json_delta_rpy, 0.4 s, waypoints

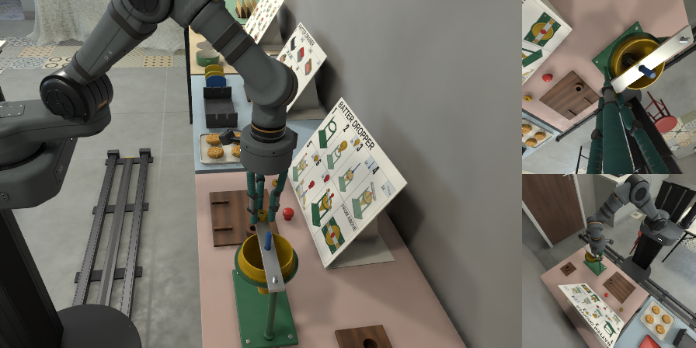R 567 -140 962, -1 1 -100, 6 -100 -1, 28. Base. Camera 426 -753 1541, 17 78 -60, 98 -18 5

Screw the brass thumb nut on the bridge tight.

{"arm": {"position": {"x": 0.8, "y": -0.2, "z": 0.2}, "rotation": {"roll": -0.6, "pitch": -0.2, "yaw": -49.8}, "grip": 0.16}, "base": {"forward": 0.0, "left": -0.2, "turn_left": 0.0}}
